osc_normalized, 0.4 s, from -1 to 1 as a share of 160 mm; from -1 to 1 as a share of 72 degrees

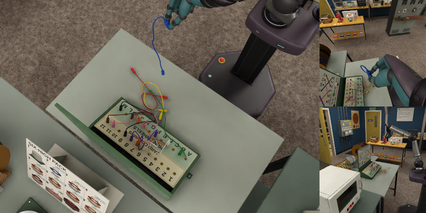R 580 -207 1471, 55 -13 -82, -47 -86 -18, 0, tips 15 37 124, 16 58 126, 7 45 63, -10 43 56, -22 42 51. Base. Camera 993 70 2192, -25 -20 -95, -60 80 -1

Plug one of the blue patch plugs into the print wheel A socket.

[0.000, 0.000, 0.002, 0.000, 0.000, 0.000, 1.00, 0.000, 0.000, 0.000, 0.000, 0.000, 0.000, 0.000, 0.000, 0.000, 0.000, 0.000, 0.000, 0.000, 0.000, 0.000, 0.000, 0.000, 0.000]
